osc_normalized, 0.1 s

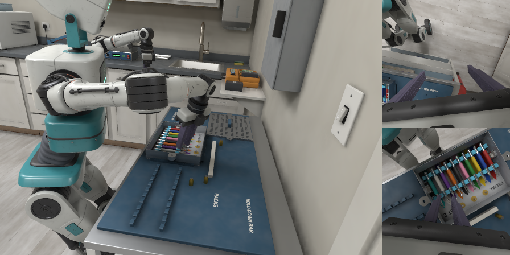R 434 -151 74, -17 24 -96, 84 54 -1, 31. L 329 400 160, 0 0 -100, 0 100 0, 128. Base. Camera 246 -973 533, 23 88 -42, 97 -22 7

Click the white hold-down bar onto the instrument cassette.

[0.119, -0.025, -0.002, -0.064, -0.025, -0.244, 0.52, 0.000, 0.000, 0.000, 0.000, 0.000, 0.000, -1.00, 0.000, 0.000, 0.000]
